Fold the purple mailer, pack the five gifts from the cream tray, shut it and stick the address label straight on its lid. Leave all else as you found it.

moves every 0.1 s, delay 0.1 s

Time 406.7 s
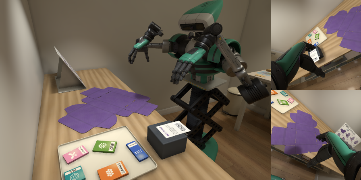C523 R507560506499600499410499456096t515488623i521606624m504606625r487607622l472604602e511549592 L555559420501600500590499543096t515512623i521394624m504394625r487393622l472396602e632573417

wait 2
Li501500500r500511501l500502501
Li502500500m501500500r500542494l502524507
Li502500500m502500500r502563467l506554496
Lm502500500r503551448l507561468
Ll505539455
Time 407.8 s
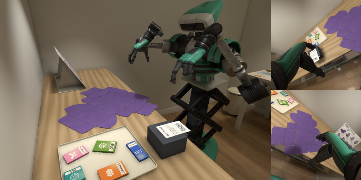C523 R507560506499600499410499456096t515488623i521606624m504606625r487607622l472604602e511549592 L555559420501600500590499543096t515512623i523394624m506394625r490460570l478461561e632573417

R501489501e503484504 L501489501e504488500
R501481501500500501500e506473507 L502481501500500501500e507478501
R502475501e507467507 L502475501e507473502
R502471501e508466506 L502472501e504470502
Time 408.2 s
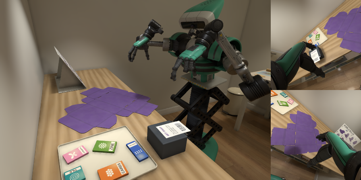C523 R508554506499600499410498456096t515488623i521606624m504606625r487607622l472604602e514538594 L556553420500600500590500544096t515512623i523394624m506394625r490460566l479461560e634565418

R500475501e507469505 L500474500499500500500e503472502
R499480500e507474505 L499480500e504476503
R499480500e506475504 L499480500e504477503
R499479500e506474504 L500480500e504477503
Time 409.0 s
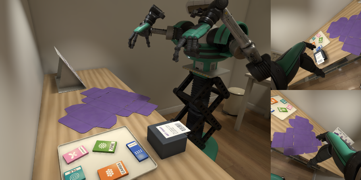C523 R508535506499600499410498456096t515488623i521606624m504606625r487607622l472604602e519515597 L555534420500600500590500543096t515512623i523394624m506394625r490460566l479461560e637544420

hold
R499501499 L499501500500500500500
hold
hold
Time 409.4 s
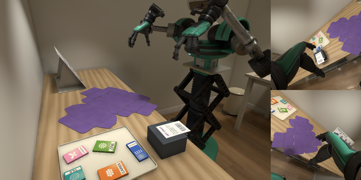C523 R507535506500600500410500456096t515488623i521606624m504606625r487607622l472604602e519515598 L555534420501600500590499543096t515512623i523394624m506394625r490460566l479461560e638543420

hold
B503498500
B510495500
B519490501
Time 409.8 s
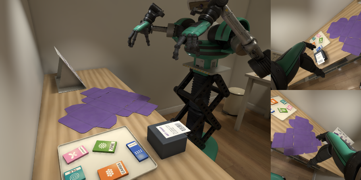C523 R507534506499600499410499456096t515488623i521606624m504606625r487607622l472604602e517514598 L555533420500600500590500543096t515512623i523394624m506394625r490460566l479461560e636543420

B526487501
B531484500
B533483500
B532483501
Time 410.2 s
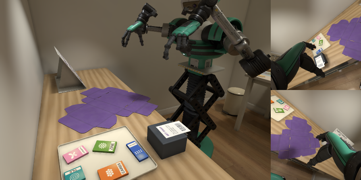C523 R491535506500600499410499456096t515488623i521606624m504606625r487607622l472604602e503514598 L539534420501600500590499544096t515512623i523394624m506394625r490460566l479461560e622543421

B528486501
B521489501
B513493500
hold
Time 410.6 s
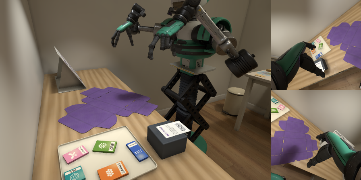C523 R480535506500600499410500456096t515488623i521606624m504606625r487607622l472604602e492514598 L528534420501600500590499544096t515512623i523394624m506394625r490460566l479461560e611543421

hold
hold
hold
hold
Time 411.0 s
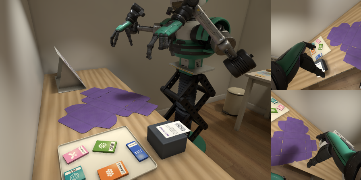C523 R481534506499600499410499456096t515488623i521606624m504606625r487607622l472604602e492514598 L529533420500600500590500544096t515512623i523394624m506394625r490460566l479461560e611543421

hold
R501500499
R504501497498499498500
R507504494496498495500
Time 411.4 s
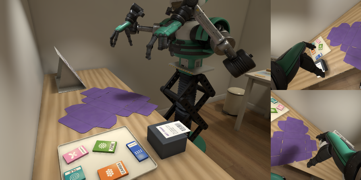C523 R481535505500600499410499456096t515488623i521606624m504606625r487607622l472604602e492515598 L528534420500600500590500544096t515512623i523394624m506394625r490460566l479461560e611543421

R509507490495498492500
R513509486493497489500e500505499
R517509482490497486500e500506500
R522509480488497482500e500510502
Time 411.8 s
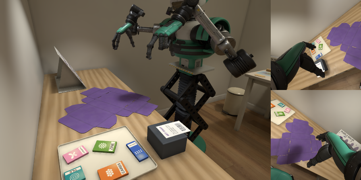C523 R487539499517598488413509451096t515488623i521606624m504606625r487607622l472604602e492517598 L528533420500600500590500544096t515512623i523394624m506394625r490460566l479461560e611543421

R526508478486497479500e499517501
R528504475483498476500e500517502
R530501474482499471500e501519502
R530492474480501468500e502519502
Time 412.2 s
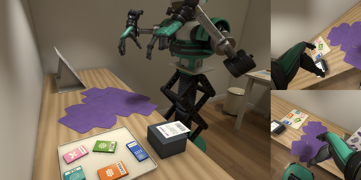C523 R499541489545585471420524445096t515488623i521606624m504606625r487607622l472604602e492524598 L528534420500600500590500544096t515512623i523394624m506394625r490460566l479461560e611543421

R528486474479503464500e502522503
R523479475478505460500e503524503
R514471477478508457500e504525504
R502466481478511454500e505525505
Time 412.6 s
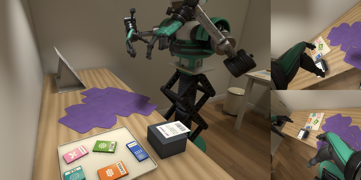C523 R511530476579528446440548436096t515488623i521606624m504606625r487607622l472604602e493534598 L528533420500600500590500544096t515512623i523394624m506394625r490460566l479461560e611543421

R488463485478514451500e506526505
R475462488479516447500e508526504
R466465492480516444500e508525501
R461470495482516441500
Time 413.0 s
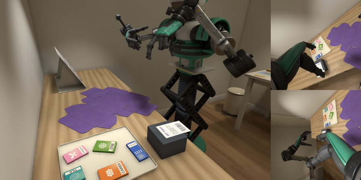C523 R504513470564462434465562430096t515488623i521606624m504606625r487607622l472604602e496544600 L528533420500600500590500544096t515512623i523394624m506394625r490460566l479461560e611543421

R459478496484514438500
R460485498484511436500
R462496500484508435500
R464506501484507435500
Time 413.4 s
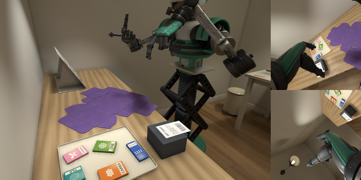C523 R484503469492418444509556417096t515488623i521606624m504606625r487607622l472604602e499553596 L528533420500600500590500544096t515512623i523394624m506394625r490460566l479461560e611543421

R466514502483507435500e506514484
R464521505483509437500e505509484
R456531509486513439500e504507483
R448541514492516444500e503504485
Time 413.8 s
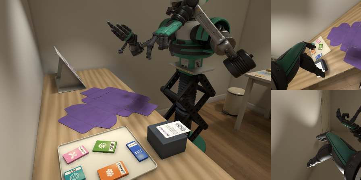C523 R465511472419451467532511406096t515488623i521606624m504606625r487607622l472604602e501558589 L528533420500600500590500544096t515512623i523394624m506394625r490460566l479461560e611543421

R449549517499517450500e501502488
R457552519503515455500e500500490
R470553520505512458500e500500491
R482551519507509461500e501499492
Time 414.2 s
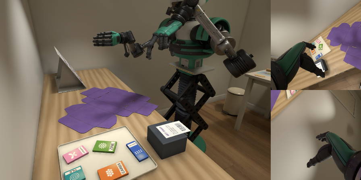C523 R444536480402519489510494401096t515488623i521606624m504606625r487607622l472604602e502559585 L528534420500600500590500544096t515512623i523394624m506394625r490460566l479461560e611543421

R494548517507506462500e501499493
R503545516506504463500e500499494
R508542514505502465500
R509538514504501467500
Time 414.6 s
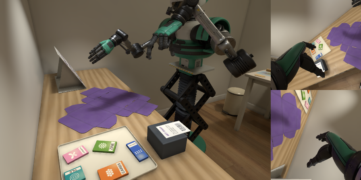C523 R444561489431573501500502400096t515488623i521606624m504606625r487607622l472604602e502559583 L529534420500600500590500544096t515512623i523394624m506394625r490460566l479461560e611543421

R509534515502501470500
R509531515501501472500e500500502
R507527514500502474500e499499503
R505522513499502477500e499500504
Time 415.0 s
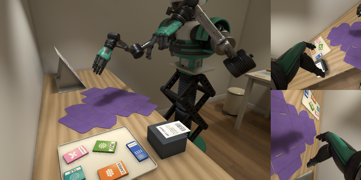C523 R448574494463593504500504400096t515488623i521606624m504606625r487607622l472604602e502559583 L528533420500600500590500544096t515512623i523394624m506394625r490460566l479461560e611543421

R505519512498502480500e500501504
R504514510498503484500e501501504
R503511508498503487500e501501503
R503509507499502489500e500501502
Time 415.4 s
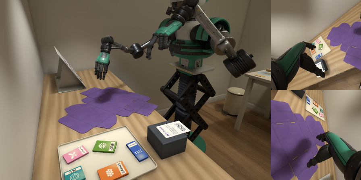C523 R451583499492600501497501400096t515488623i521606624m504606625r487607622l472604602e502559585 L528533420500600500590500544096t515512623i523394624m506394625r490460566l479461560e611543421

R502505505499501492500e500500502
R501502502
R500501501
R500501501500500500500
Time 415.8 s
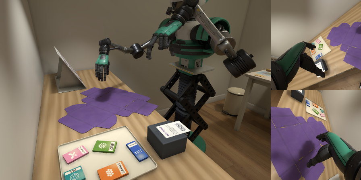C523 R452584500500600500496500400096t515488623i521606624m504606625r487607622l472604602e502559586 L528533420500600500590500544096t515512623i523394624m506394625r490460566l479461560e611543421

hold
R500499500
hold
hold
R501504500t500505501i500495501m500495500r500495500l500497502 L492516513t500495501i501508501m500505500e507498499
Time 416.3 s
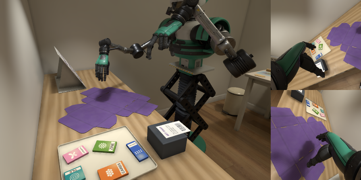C523 R452584500500600500496500400096t515488623i521606624m504606625r487607622l472604602e502559586 L528533420500600500590500544096t515512623i523394624m506394625r490460566l479461560e611543421

R501509500t500510501i500490501m500489500r500489500l500492504 L483533527t500490501i501514501m500511500e505504501
R500511500t500511501i500488501m500488500r500488500l500491505 L479541533t500489501i500514501m500512500
R499510500t500512500i500488500m500488500r500488500l501492504 L479540534t500487500i500512500m500512500
R500511500t500512500i500489500m500488500r500488500l501494503 L479540533t500488500i500504500m500512500
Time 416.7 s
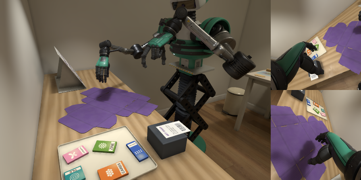C523 R452589500500600500496500400078t515500624i521592626m504593625r488593622l472595607e503561586 L520549432501600500590499544076t515500624i524411626m506407625r490460566l479461560e610548422

R501511500t500511501i500495500m500497500r500494500l501494502 L480540532500499501500t500494500i500504500m500505500
R501510500t500502500i500499500m500499500r500499500l500499500 L480540532t500495500i500503500m500505500
R501510500t500502500i500499500m500499500r500498500l500496501 L480540533t500492500i500504500r500499499l500500499
R500510500t501517498i500490499m500493499 L480540533t500498500i500501500r500499500
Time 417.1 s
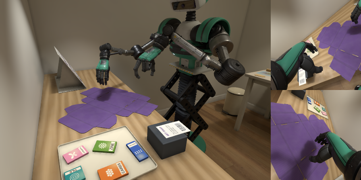C523 R453594500500600500496500400063t515509625i521586626m504587625r488587622l473589609e504562586 L510569448500600500589500545058t515489624i524416626m506415625r490460566l479461560e604557427

R500510500t499500500i500499500m500498500r500498500 L480540532t500493500i500504500m500504500r500500499
R500510500t500504500i500497500m500497500 L480539532500499500500t500503500i500499500m501500500r499500500
R500511500t499491500i500504500m500500501 L480539532i500499500m500499500
R500510500 L480540532
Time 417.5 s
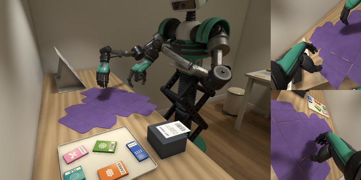C523 R452598500500600500496500400055t515514625i521583625m504584625r488585622l473587609e505564586 L502584460501600500589499546058t515489624i524416626m506416625r490460566l479461559e596565435

R500510500i500502500 L480540532
R500510500 L480540532r501500500
R501510501 L482537530
R501506501 L489523519
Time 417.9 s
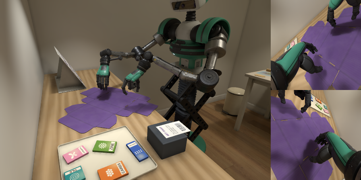C523 R452603500500600500496500400060t515509624i521585625m504584626r488585622l473587609e506565586 L494601473501600500589499546061t515491624i524415626m506415625r490460566l479461559e589573445

hold
hold
L501499499500500501500
hold
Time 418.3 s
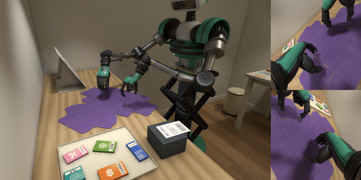C523 R453603500500600500496500400061t515509624i521585625m504584626r488585622l473587609e506565586 L493603475500600500589500546061t515491624i524415626m506415625r491460566l479461559e588573446

hold
R498512500 L499512500
R498523499 L498523500500499500500
R499524500 L498524500
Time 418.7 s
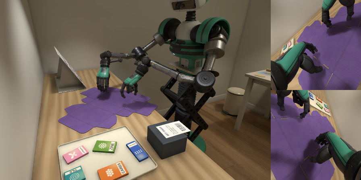C523 R452608500500600500496500400061t515509624i521585625m504584626r488585622l473587609e507566585 L492608475500600500588500547061t515491624i524415626m506415625r491460566l479461559e589575447

R499518500 L499519500
R500514500 L500514500
R500511500 L501510501
R500506500 L501506501
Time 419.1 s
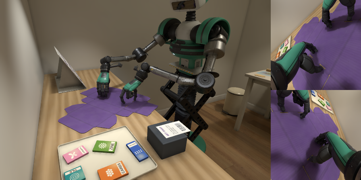C523 R452615500500600500496500400060t515509624i521585625m504584626r488585622l473587609e508567584 L492615475500600500588500547061t515491624i524415626m506415625r491460566l479461559e590576448

Rm500501500
hold
hold
R501503501500500499500 Lm500501500
R502503502500501499500 L501504499500501500500m501501500
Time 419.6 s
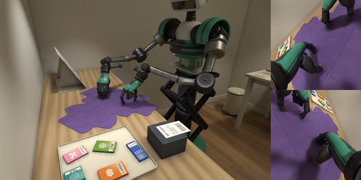C523 R452615500500600499496499400060t515509624i521585625m504584625r488585622l473587609e508568584 L492615475500600500588500547061t515491624i524415626m506415625r491460566l479461559e590576448

R505504504501504500500m500502500 L502504498500504500500
R510504507501506500500t501500500 L504504497500507500500
R514503509501508499500 L505504497499508500500
R516503509501509499500t504500500 L506504496499509500500
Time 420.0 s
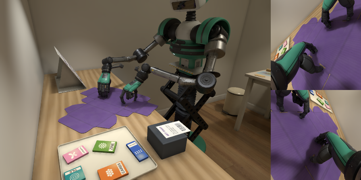C523 R455615502499600499488499401061t511509624i521585625m504586625r488585622l473587609e511571589 L493615474500600500592500540061t516492624i524415626m507416625r491460566l479461559e592575446

R516503509501509499500t505500501m500499501 L506504496500510500500t498499500
R516503509501510499500t506499501 L505504495500510500500m499499500
R515503509501510499500i500499500m500498501 L505504495499510500500
R515504509501510499500t503499500 L505504495499510500500t495501500
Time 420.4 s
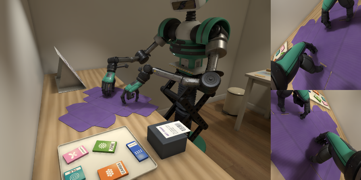C523 R460615506499600499476499403061t515510625i521585625m504587625r488585622l473587609e515575597 L494615473500600500596500528060t518490624i524415626m507415625r491460566l479461559e595573442

R516504509501509499500m501497500 L505505495500509500500
R516504509501509499500m501496500 L504505495500509500500t494502500
R516504508501509499500t500499500 L504505495499510500500t493502500
R516504508501510499500t500499500m501496500 L504505495499510500500t493503500
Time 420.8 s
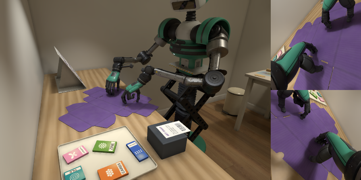C523 R467615509499600499461499408060t517510624i521584625m504585625r488585622l473587609e520578603 L496615472500600500599500512059t517489624i524415626m506415625r491460566l479461559e598571439

R517504507501510499500 L504505495499510500500t493503500
R517503507501509499500t500499500m500497500 L504504496500510500500t493503500
R517503507501509499500 L504505496500509500500t493503500
R515503507500509499500 L503504496499509500500t494503500
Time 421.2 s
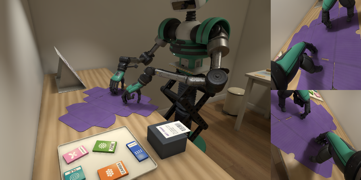C523 R473615512499600499450499413059t516510624i521584625m504584625r488585622l473587609e525580607 L497615472500600501600500500060t515490624i524415626m506415625r491460566l479461559e599569437

R510503504500506499500t500499500m500499500
Lt495503500
Rt500498500 L501505497500501501500t499501500
Lt501495500i500503500m500503500r500500499
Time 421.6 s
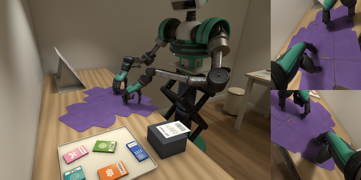C523 R476615513500600499444499417059t515510624i521584625m504583625r488585622l473587609e527581609 L497615471500600500600500494061t513491625i524415626m506415625r491460566l479461559e599568436

Rt501497500m500501500 Lt502488499i500506499m500506499r500500497l500500498
R501501500t501495500i500502500m500503500r500502500l500502500 Lt502481498i499508499m500509499l501500497
R498493500501500499500t501488500i500508500m500510500r500507500l500504499 Lt501501500i500498500m500498500r499500501l500500501
R490484499501501499500t500486500i500511500m500515500r500511500l500508497 Ll500500502
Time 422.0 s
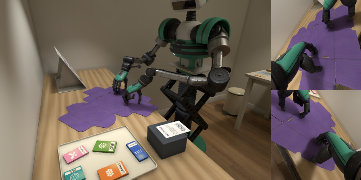C523 R477614513500600500444500417067t515505624i521587625m504587625r488588622l473590609e526581608 L498615471500600500600500493050t515486624i523421625m506422624r490460564l479461557e600568436

R473483497501503499500t500492500i500509500m500511500l500507497 Lt500506500r500500502
R458489496502505499500t500498500m500504500 Lt500505500i500498500r500500501
R449493495503506499500 Lt500505500
R446493494503507499500 L502504500500500500500
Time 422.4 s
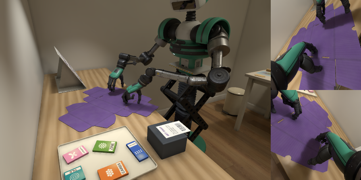C523 R461609512502600503439503421084t515497624i521596625m504597625r488596622l473594607e518577600 L497615471500600500600500493058t515489624i524416625m506416625r490460566l479461559e600568436

R446493494502507499500
R446493495502506500500 Lt500505500
R447495494502506500500
R451497492502506500500 Lt500506500
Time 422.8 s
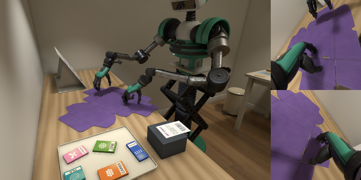C523 R440606510505600506433507426084t515497624i521596625m504596625r488596622l473594607e508568586 L497615471500600500600500493059t515489624i523416625m506416625r490460566l479461559e599568436

R463505488
R476512484501502501500
R488515488
R495514495
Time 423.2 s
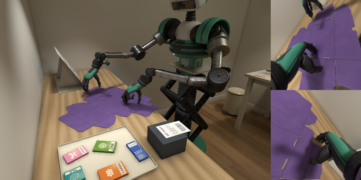C523 R427609505507600507430510430084t515497624i521596625m504596625r488596622l473594607e504559573 L497615471500600500600500493059t515490624i524416625m506416625r490460566l479461559e599568436

R499514499 Lt500506500
R500513500
hold
R500503500 L502504499
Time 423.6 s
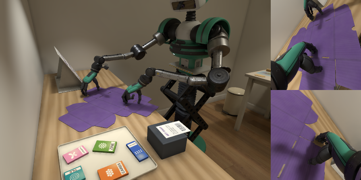C523 R426614504505600507429509430084t515497624i521596625m504596625r488596622l473594607e505559572 L497615471500600500600500493060t515491624i523416625m506416625r490460566l479461559e600568436

hold
Lt500505501
R501502501
R504502504
